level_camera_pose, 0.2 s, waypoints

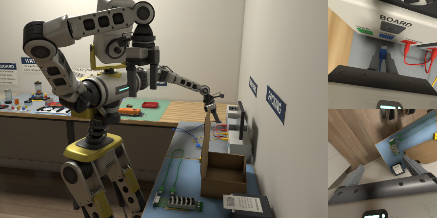R -57 168 819, 0 100 0, 44 0 90, 110. L 338 543 1694, 43 90 -7, -17 0 -99, 19. Base. Camera 596, 0 27 96, 100 -1 0
R486542455500600500544500590110 L585636674543590493483500401019 B500500500

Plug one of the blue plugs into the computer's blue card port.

L586636673543590493483500401000
